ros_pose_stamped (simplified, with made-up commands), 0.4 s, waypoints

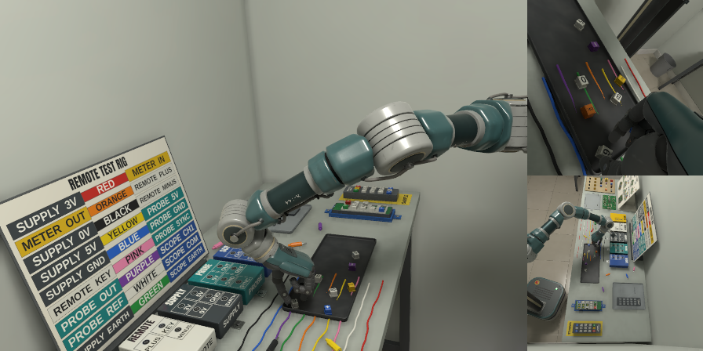R 442 -456 30, 0 -1 -100, -77 64 0, 9, tips 15 30 124, 16 64 126, 7 43 74, -10 41 66, -21 39 60. Base. Camera 1039 26 561, -70 -64 -32, -64 76 -10
pose: {position: {x: 0.4422, y: -0.4559, z: 0.0296}, orientation: {x: 0.424, y: -0.905, z: 0.004, w: 0.003}}
gripper: {position: 0.0086}
thumb: {thumb_x: 0.0150, thumb_y: 0.0298, thumb_z: 0.1242}
index: {index_x: 0.0157, index_y: 0.0635, index_z: 0.1257}
middle: {middle_x: 0.0067, middle_y: 0.0433, middle_z: 0.0739}
ring: {ring_x: -0.0099, ring_y: 0.0405, ring_z: 0.0660}
little: {little_x: -0.0211, little_y: 0.0390, little_z: 0.0596}
base: {forward: 0.0000, left: 0.0000, turn_left: 0.000}

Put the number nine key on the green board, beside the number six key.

pose: {position: {x: 0.4423, y: -0.4568, z: 0.0222}, orientation: {x: 0.424, y: -0.905, z: 0.004, w: 0.003}}
gripper: {position: 0.0083}
thumb: {thumb_x: 0.0151, thumb_y: 0.0297, thumb_z: 0.1242}
index: {index_x: 0.0157, index_y: 0.0627, index_z: 0.1257}
middle: {middle_x: 0.0066, middle_y: 0.0441, middle_z: 0.0734}
ring: {ring_x: -0.0100, ring_y: 0.0406, ring_z: 0.0660}
little: {little_x: -0.0209, little_y: 0.0389, little_z: 0.0597}
base: {forward: 0.0000, left: -0.0001, turn_left: 0.000}
